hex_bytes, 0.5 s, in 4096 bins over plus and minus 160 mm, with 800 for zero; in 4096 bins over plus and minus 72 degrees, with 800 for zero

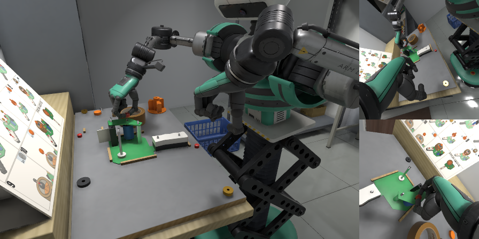R -181 333 715, 1 100 0, -69 0 -72, 4, tips 18 33 106, 18 58 108, 7 44 63, -10 43 56, -22 41 51. L 84 227 433, -1 100 0, 52 0 -85, 24, tips 16 -20 106, 16 -74 108, 6 -43 74, -10 -40 66, -22 -39 60. Base. Camera 440, 0 43 90, 100 1 0

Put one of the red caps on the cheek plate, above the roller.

7F580F8977F57F6801FFF800800800800800800800800800800800800800800800800800800800800800C06800800800800800800800800800800800800800800800800800800
